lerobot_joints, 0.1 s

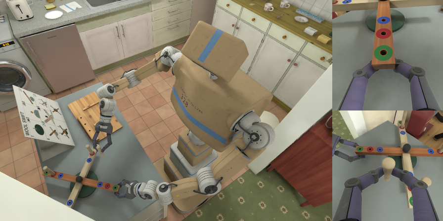R joints 41 33 -29 92 -61 -27 150, 544 -177 178, 57 52 -64, 68 -74 0, 10, tips 0 -13 145, 0 13 146. L joints 36 2 -37 50 -26 -16 108, 566 1 36, 57 -60 -56, -73 -69 0, 0, tips 0 7 146, 0 -6 147. Torso joints 611. Base. Camera 521 375 1100, -35 -49 -80, -82 57 1
{"right_j1.pos": 40.9, "right_j2.pos": 32.9, "right_j3.pos": -29.2, "right_j4.pos": 92.0, "right_j5.pos": -60.7, "right_j6.pos": -27.0, "right_j7.pos": 150.4, "right_grip.pos": 8, "right_thumb_x.pos": 0.0, "right_thumb_y.pos": -13.2, "right_thumb_z.pos": 144.9, "right_index_x.pos": 0.0, "right_index_y.pos": 13.0, "right_index_z.pos": 145.5, "left_j1.pos": 36.2, "left_j2.pos": 1.7, "left_j3.pos": -37.0, "left_j4.pos": 49.9, "left_j5.pos": -25.6, "left_j6.pos": -16.0, "left_j7.pos": 107.9, "left_grip.pos": 0, "left_thumb_x.pos": 0.0, "left_thumb_y.pos": 7.1, "left_thumb_z.pos": 146.1, "left_index_x.pos": 0.0, "left_index_y.pos": -6.0, "left_index_z.pos": 146.7, "t1.pos": 611.2, "forward.pos": 0.0, "left.pos": 0.0, "turn_left.pos": 0.0}

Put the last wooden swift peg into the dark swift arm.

{"right_j1.pos": 44.9, "right_j2.pos": 25.8, "right_j3.pos": -32.9, "right_j4.pos": 86.2, "right_j5.pos": -59.3, "right_j6.pos": -29.4, "right_j7.pos": 147.7, "right_grip.pos": 0, "right_thumb_x.pos": 0.0, "right_thumb_y.pos": 13.3, "right_thumb_z.pos": 129.8, "right_index_x.pos": 0.0, "right_index_y.pos": -25.1, "right_index_z.pos": 120.5, "left_j1.pos": 36.2, "left_j2.pos": 1.7, "left_j3.pos": -37.0, "left_j4.pos": 49.9, "left_j5.pos": -25.6, "left_j6.pos": -16.1, "left_j7.pos": 107.9, "left_grip.pos": 0, "left_thumb_x.pos": 0.0, "left_thumb_y.pos": 4.3, "left_thumb_z.pos": 145.0, "left_index_x.pos": 0.0, "left_index_y.pos": -1.0, "left_index_z.pos": 144.6, "t1.pos": 611.2, "forward.pos": 0.0, "left.pos": 0.0, "turn_left.pos": 0.0}
